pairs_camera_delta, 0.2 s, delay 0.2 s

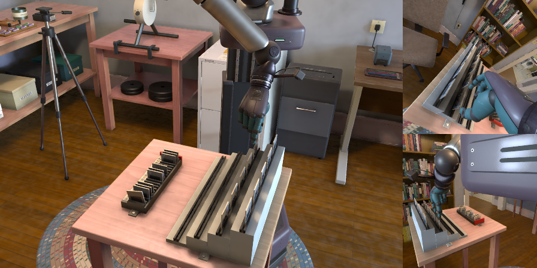R 162 1 1122, -2 86 51, -36 47 -81, 34, tips 15 13 125, 15 80 126, 6 43 74, -10 40 66, -22 39 60. Base. Camera 720, 2 -86 -51

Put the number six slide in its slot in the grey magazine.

position x=+1 y=+3 z=+2 rotation rx=+0.2 ry=-0.1 rz=-0.2 grip=+1 thumb thumb_x=+0 thumb_y=+0 thumb_z=+0 index index_x=+0 index_y=+0 index_z=+0 middle middle_x=+0 middle_y=+0 middle_z=+0 ring ring_x=+0 ring_y=+0 ring_z=+0 little little_x=+0 little_y=+0 little_z=+0 | base forward=+0 left=+0 turn_left=+0.0
